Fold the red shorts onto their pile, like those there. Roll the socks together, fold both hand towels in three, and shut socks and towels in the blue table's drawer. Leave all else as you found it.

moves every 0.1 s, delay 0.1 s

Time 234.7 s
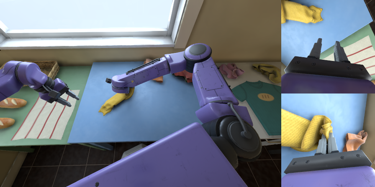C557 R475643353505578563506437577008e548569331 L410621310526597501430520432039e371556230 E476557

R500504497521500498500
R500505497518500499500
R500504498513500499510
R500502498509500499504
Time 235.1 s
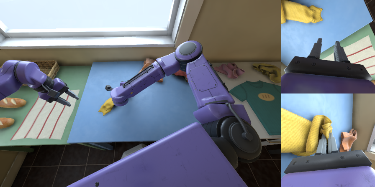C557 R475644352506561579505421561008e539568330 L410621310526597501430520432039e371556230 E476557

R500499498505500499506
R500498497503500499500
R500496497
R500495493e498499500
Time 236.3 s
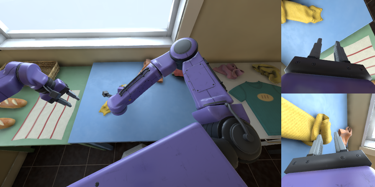C557 R474637342506562578505422562043e539564330 L410622310526596501430520432039e371557230 E476557

R501490502475500502508
R501491504474500503500
R501492504474500503507
R500495505474500503500
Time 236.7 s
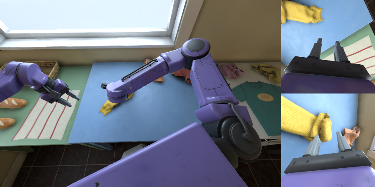C557 R474634342505581558506441581058e550567331 L410622310526597501430520432039e370557230 E476557

R500497505474500502506
R500500506474502503500
R500501507474503503505
R500504508474505504500
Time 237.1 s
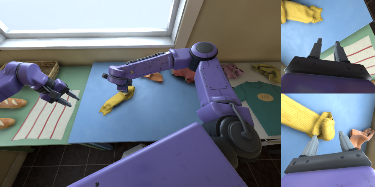C557 R474634344503594533508467594069e556570331 L410622310526597501430520432039e370557230 E476557

R500505509475505504505e503517500
R500507509476506504500
R500508509478505503500
R499507509482504503500
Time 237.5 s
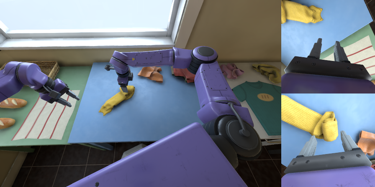C557 R474635346500600506515494599074e556575331 L410622310526597501430520432039e370557230 E476557

R499506507486503502500
hold
R500502502496501501503
hold
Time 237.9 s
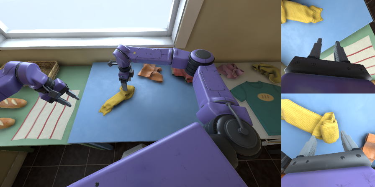C557 R474637348498600490518510598075e555577331 L410622310526597501430520432039e371557230 E476557

hold
hold
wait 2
R501503500
R501506500
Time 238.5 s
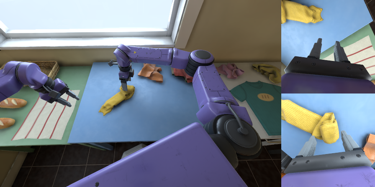C557 R474637349498599490518510598077e556577331 L410622310526597501430520432039e371557230 E476557

R502510500499501500500
R503513500498501500500
R503516501497501500500
R503518501497501500500
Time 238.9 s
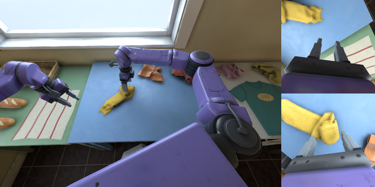C557 R474639349498599489519511598077e556578331 L410622310526597501430520432039e370557230 E476557

R502519500497501501500
R501520500497501501500
R501519500
R500517500
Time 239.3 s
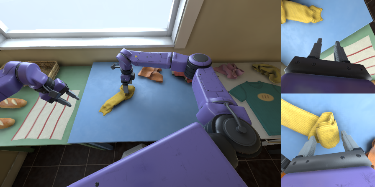C557 R475646349497599485520515597077e556582331 L410622310526597501430520432039e371557230 E476557

R500515499
R500511500
R500507500
hold
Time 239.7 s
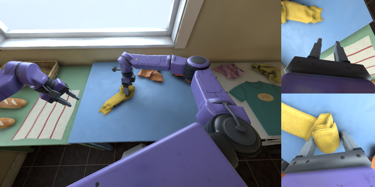C557 R475650349497599485520515597077e555584331 L410622310526597501430520432039e371557230 E476557

hold
hold
R500502498499500500493
R500502497499500500484
R499502495
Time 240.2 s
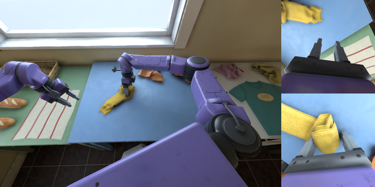C557 R475650349497599486520515597077e555584331 L410622310526597501430520432039e370557230 E476557

R499502494498500500475
R499501492
R498500493498500501481
R498500493
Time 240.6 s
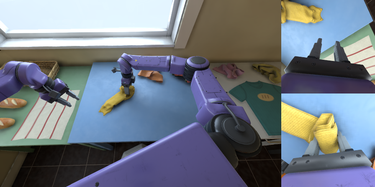C557 R475651347497599484520516597043e555584331 L410622310526597501430520432039e370557230 E476557

R499499495499500500490
R499499495
R499499495499500500490
R499500494499500500490
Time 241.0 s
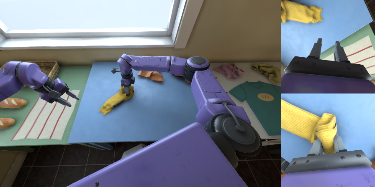C557 R474651346497599484520517597034e555584331 L410622310526597501430520432039e370557230 E476557

R499500494499500500490
R499500495500500500490
R499500495500500500492
R499500495
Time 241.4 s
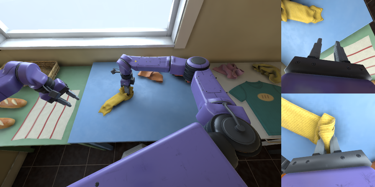C557 R474650344497598483520518596013e556584331 L410622310526597501430520432039e370557230 E476557

R499500494499500500493
R499500494499500500493
R499500495499500500494
R499500496
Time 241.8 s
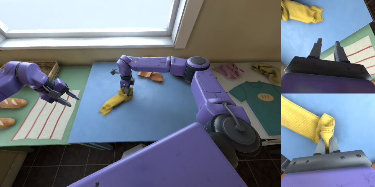C557 R473650342497598482520518596013e556584331 L410622310526597501430520432039e370557230 E476557

hold
hold
hold
hold
hold
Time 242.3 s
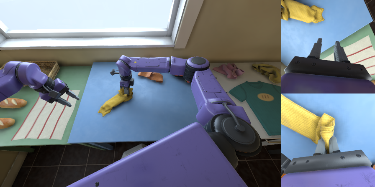C557 R473650341497598482520518596013e556584331 L410622310526597501430520432039e370557230 E476557

R500498500503502500500
R500495500505503499500
R500491500510505497500
R500488500513507496500
R500485500517509494500e497490501
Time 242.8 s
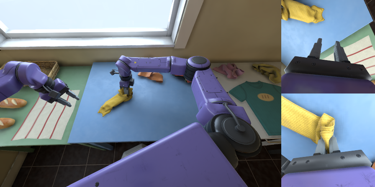C557 R473648341498599488523512596013e556582331 L410622310526597501430520432039e370557230 E476557

R499484501519510494500e492486502
R499485501520510493500e488485502
R499488501521510493500e486485502
R499491501520511492500
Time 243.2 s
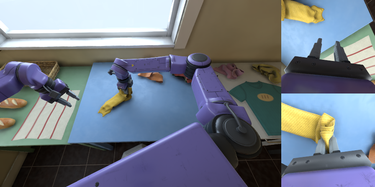C557 R473644342504600508533491594012e553578331 L410622310526597501430520432039e370557230 E476557

R499494501520511491500
R498496501519512490500
R498497500519512489500
R498498500518512488500
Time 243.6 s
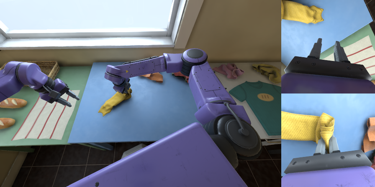C557 R473642342516595528542468585012e545574331 L410622310526597501430520432039e370557230 E476557

R498499500518512488500
R498500500517512487500
R497501500517512487500
R496503499517512487500
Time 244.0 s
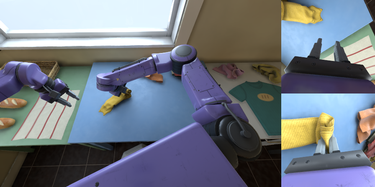C557 R472642342533585542547447571012e532570329 L410622310526597501430520432039e371557230 E476557

R495504499517512488500
R495505499517511489500
R495506499515510490500
R496506499513508491500
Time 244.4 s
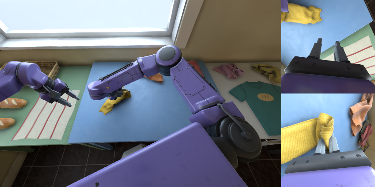C557 R471643342547573550547431555012e521569325 L410622310526597501430520432039e371557230 E476557

R497505499510506493510
R498502499
R498499498504502498506
R498497498502501499500
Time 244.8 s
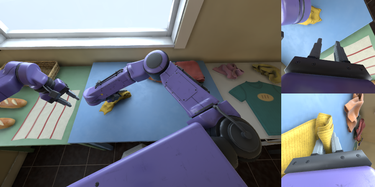C557 R470645341557561554544421542028e511570320 L410622310526597501430520432039e371557230 E476557

R498496498501500499500
R495494496
R492492493499500500500
R488487488498500502500
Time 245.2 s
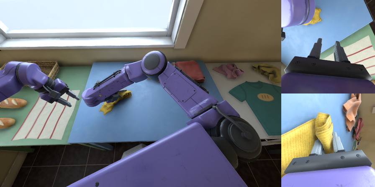C557 R469643340558560555544420541028e509569319 L410622310526597501430520432039e371557230 E476557

R485483485497500503504
R483481484497500504500
R484481485496500504507
R488482489494500507500
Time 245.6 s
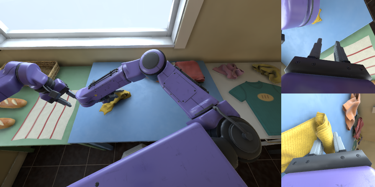C557 R465639337557563553546422543032e508567318 L410622310526597501430520432039e371557230 E476557

R492484493491500509508
R497487497488500513500
R500489500485500516508
R502491501484500518500
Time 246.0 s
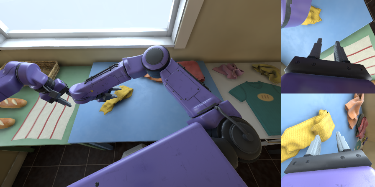C557 R461634334551572548552430549047e511564320 L410622310526596501430520432039e371557230 E476557

R504492503483500518508
R504494503483500518500
R504496503482500518507
R503499503483501518500
